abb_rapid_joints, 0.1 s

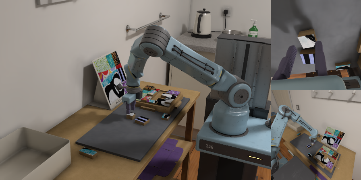R joints 51 55 -56 115 50 57 110, 62 -460 59, 0 0 -100, -100 3 0, 40. Torso joints 546. Camera 1424 166 757, -85 -38 -37, -42 91 3
MoveAbsJ [51.0,55.2,-56.2,115.5,49.9,57.1,110.4], vmax, fine, tool0;
g_MoveTo 40.4;
Set_torso [546.0];

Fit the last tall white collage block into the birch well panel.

MoveAbsJ [51.9,55.7,-54.7,115.5,51.1,55.7,110.1], vmax, fine, tool0;
Set_torso [544.3];
